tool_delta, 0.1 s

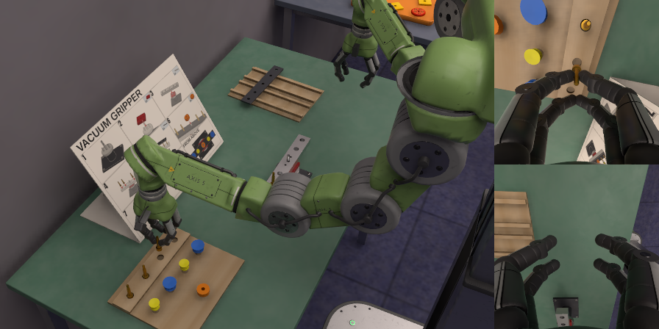R 319 981 1336, 0 100 0, 89 0 -46, 47, tips 18 -32 146, 18 31 146, -18 31 146, -18 -32 146. L -199 1047 807, 0 100 0, -95 0 30, 2, tips 18 9 146, 18 -10 146, -18 -6 146, -18 5 146. Base. Camera 1130, 0 71 70, 100 0 0

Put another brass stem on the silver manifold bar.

R500500500500500500499t500499500i500500500m500500500r500500500 L487490494500500501498t500489495i500517492m500514493r500486493 B500500500
